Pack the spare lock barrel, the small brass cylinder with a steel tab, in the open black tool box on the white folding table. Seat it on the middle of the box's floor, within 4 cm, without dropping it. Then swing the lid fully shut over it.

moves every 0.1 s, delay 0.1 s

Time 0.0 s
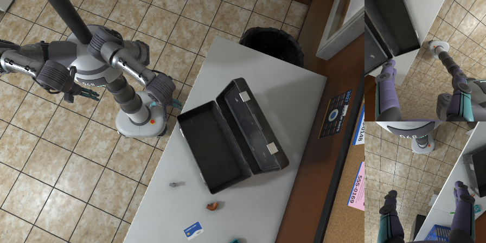C577 R416683311500600500600500501083t500450596i508549597m492549597e367655333 L485688304500600500400500499083t500550596i508451597m492451597e443653340

hold
L500504496499500500500t500496500i500504500m500504500
L501511489497501500500t500493500i500507500m500507500
L502517482494502501500t500490500i500510500m500510500
L502522477493503501500t500489500i500511500m500511500
L502527472492504501500t500491500i500511500m500511500
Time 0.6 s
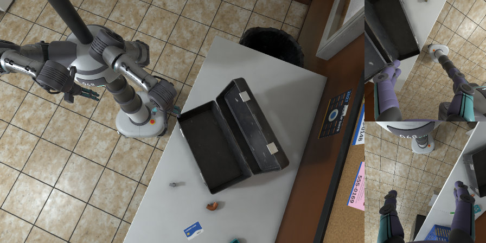C577 R416683311500600500600500501083t500450596i508549597m492549597e367655333 L485695297499600493400499502068t500540596i508461597m492461597e445654337

L502531468490504501500t500493500i500504500m500504500
L502533465489504501500t500495500i500504500m500504500
L503534464489504502500t500499501
L503535464489504502500t500492500i500512499m500512499
L503535464489505501500t500503500i500502500m500502500
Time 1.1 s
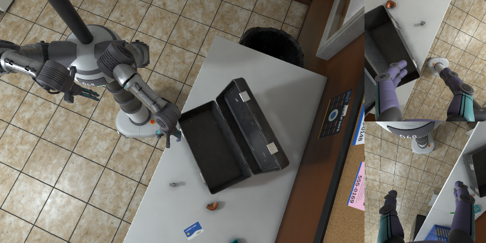C577 R416683311500600500600500501083t500450596i508549597m492549597e367655333 L487714277495596474401497510052t500532597i508469597m492469597e452659328

L503534464489505501500t500500499
L503534464489504501500t500501499i500497500m500497500
L503535464489504501500e519522478
L502535464489504502500e520526478
L502534465489504502500t500499500
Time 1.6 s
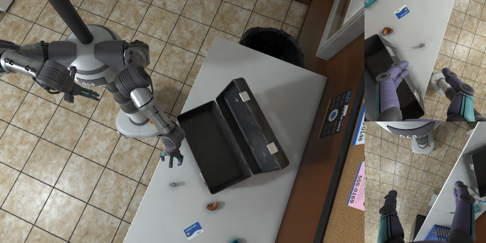C577 R416683311500600500600500501083t500450596i508549597m492549597e367655333 L488733257490589456402498519050t500531596i508470597m492470597e463670316

L503532467490504501500
L503529470491504501500
L502525474492503501500
L501520479493503501500
L501515484495502501500
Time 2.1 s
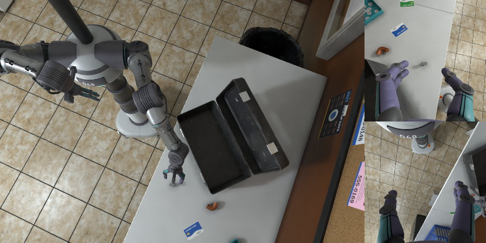C577 R416683311500600500600500501083t500450596i508549597m492549597e367655333 L489748241485581443403499525050t500531596i508470597m492470597e472687309

L501509490497501500500
L500504496
hold
hold
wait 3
R500504501e500505500 L500504500e500504500
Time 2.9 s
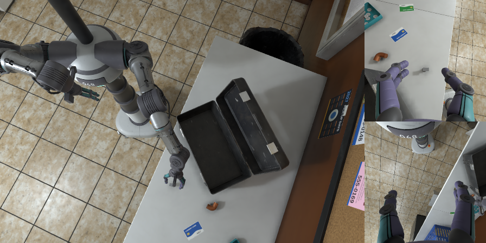C577 R416683311500600500600500501083t500450596i508549597m492549597e367655333 L490750239484579441403500526050t500531596i508470597m492470597e473691308

R500511501e500512500 L500511500e500511500
R500517500e500518500 L500517501e500518500
R500522500e499521500 L500522501e500521500
R500526500e498521500 L500526500e501524499
R499523500e499520500 L500523500e501523499
